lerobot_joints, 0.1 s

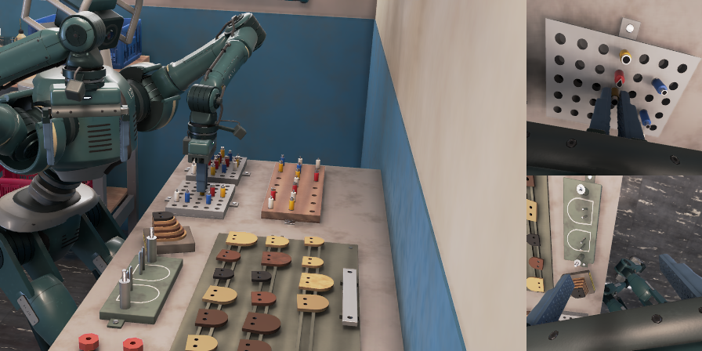R joints 151 60 -122 86 -63 114 -112, 397 -398 247, 0 0 -100, -71 -71 0, 110. L joints 129 21 -116 118 121 -67 105, 339 48 44, -1 0 -100, 38 -92 -1, 10. Torso joints 257. Base. Camera 1211 -1290 640, -44 83 -33, 88 48 4
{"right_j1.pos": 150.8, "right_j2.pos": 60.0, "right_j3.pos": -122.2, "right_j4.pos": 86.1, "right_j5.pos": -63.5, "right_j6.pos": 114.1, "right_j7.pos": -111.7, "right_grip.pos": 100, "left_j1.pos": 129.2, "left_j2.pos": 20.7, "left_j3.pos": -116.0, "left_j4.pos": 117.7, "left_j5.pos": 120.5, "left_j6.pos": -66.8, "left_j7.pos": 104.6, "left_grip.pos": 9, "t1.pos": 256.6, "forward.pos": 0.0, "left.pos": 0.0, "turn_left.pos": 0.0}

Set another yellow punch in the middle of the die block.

{"right_j1.pos": 150.7, "right_j2.pos": 60.0, "right_j3.pos": -122.2, "right_j4.pos": 86.1, "right_j5.pos": -63.5, "right_j6.pos": 114.1, "right_j7.pos": -111.7, "right_grip.pos": 100, "left_j1.pos": 129.1, "left_j2.pos": 20.7, "left_j3.pos": -116.0, "left_j4.pos": 117.7, "left_j5.pos": 120.4, "left_j6.pos": -66.7, "left_j7.pos": 104.6, "left_grip.pos": 22, "t1.pos": 256.5, "forward.pos": -0.1, "left.pos": 0.1, "turn_left.pos": 0.0}
